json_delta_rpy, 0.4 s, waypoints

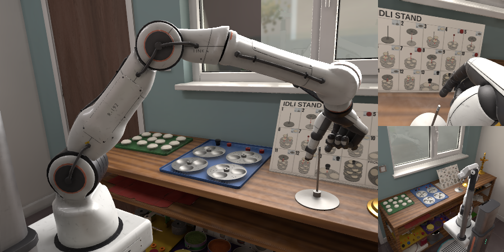R 577 -466 990, 16 35 -92, 91 -40 0, 50, tips 22 16 177, 22 113 178, 9 62 106, -14 57 94, -30 56 85. Base. Camera -337 -601 1312, 80 54 -25, 54 -84 -6

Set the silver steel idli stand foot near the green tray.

{"arm": {"position": {"x": 0.0, "y": -0.1, "z": -3.1}, "rotation": {"roll": -0.1, "pitch": 0.0, "yaw": 0.0}, "grip": 0.19, "thumb": {"thumb_x": 0.0, "thumb_y": 16.5, "thumb_z": 0.0}, "index": {"index_x": 0.1, "index_y": -19.7, "index_z": 0.1}, "middle": {"middle_x": 0.0, "middle_y": 0.0, "middle_z": 0.1}, "ring": {"ring_x": -0.1, "ring_y": 0.0, "ring_z": -0.3}, "little": {"little_x": 0.5, "little_y": 0.1, "little_z": 0.0}}}
